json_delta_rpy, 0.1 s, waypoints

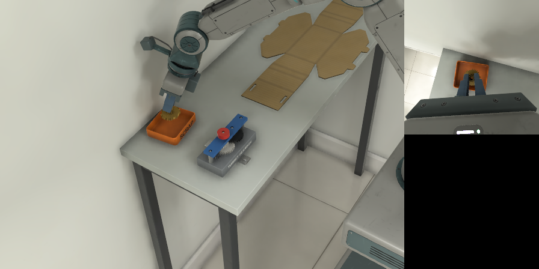R 624 230 78, 33 13 -94, 37 -93 0, 12. Camera -96 917 961, 48 -52 -71, -79 -61 -8

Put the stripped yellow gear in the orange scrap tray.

{"arm": {"position": {"x": 0.8, "y": -0.2, "z": -2.3}, "grip": 0.00}}
